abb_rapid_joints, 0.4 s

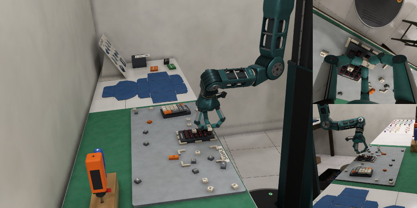R joints -8 -2 100 -40 -108 -81, 352 -27 53, 0 0 -100, 17 99 0, 18, tips 0 -15 135, 17 10 137, -16 9 137. Torso joints 791. Base. Camera 787 1029 663, -19 -90 -39, -96 25 -9
MoveAbsJ [-8.4,-1.8,99.9,-39.9,-108.0,-81.1], vmax, fine, tool0;
g_MoveTo 18.5;
Set_thumb [0.0,-15.5,135.3];
Set_index [16.6,9.6,136.9];
Set_middle [-15.5,8.9,137.2];
Set_torso [791.5];
Set_base [0.0,0.0,0.0];

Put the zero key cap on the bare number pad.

MoveAbsJ [-8.5,-1.8,95.5,-39.1,-104.3,-78.7], vmax, fine, tool0;
g_MoveTo 3.6;
Set_thumb [0.0,-13.5,134.3];
Set_index [7.6,5.6,130.9];
Set_middle [-6.5,4.9,131.2];
